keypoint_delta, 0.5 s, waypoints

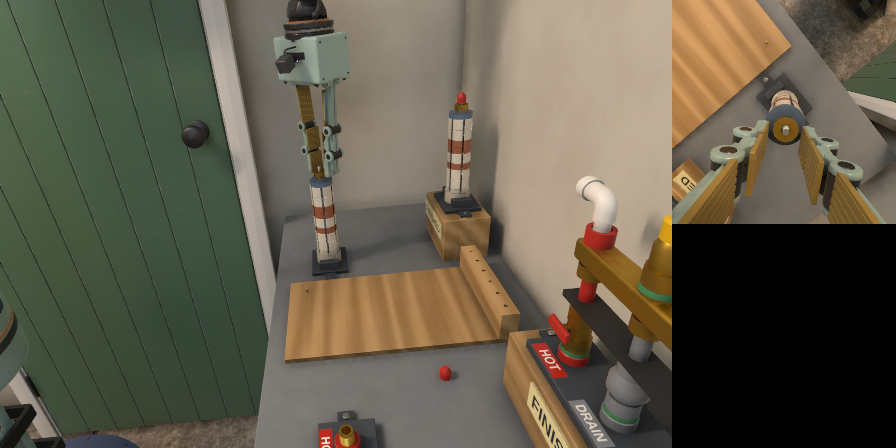R -52 292 841, 0 100 0, -71 0 71, 36. Base. Camera 534, -4 46 89, 100 9 0

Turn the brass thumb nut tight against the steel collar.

R492500503516500541484500460 B500500500
